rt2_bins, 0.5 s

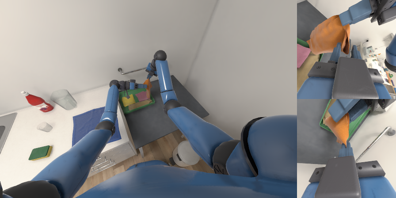R 724 -127 1108, 31 25 -92, 41 84 37, 3. L 665 -81 1073, 7 -96 -27, -78 -22 58, 36. Base. Head -10 52. Camera 104 -13 1630, 60 -11 -79, -17 -98 0

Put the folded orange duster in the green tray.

0 128 128 128 128 128 128 255 128 128 128 128 128 128 255 128 128 128 128 128
